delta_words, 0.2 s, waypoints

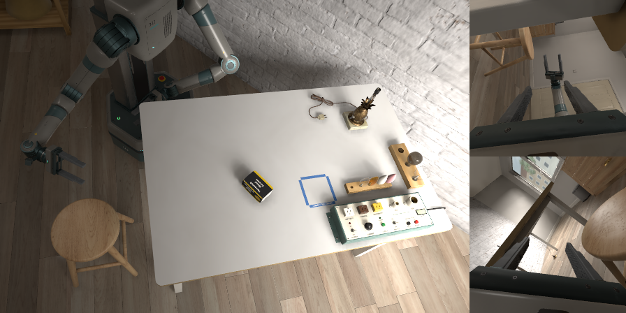R -494 1417 650, 91 2 -41, -19 90 -39, 90. L -312 1454 989, -62 0 -79, 0 -100 0, 80. Camera 2016, 11 87 48, 99 -13 0

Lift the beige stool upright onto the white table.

R left 1 down 8 L down 8
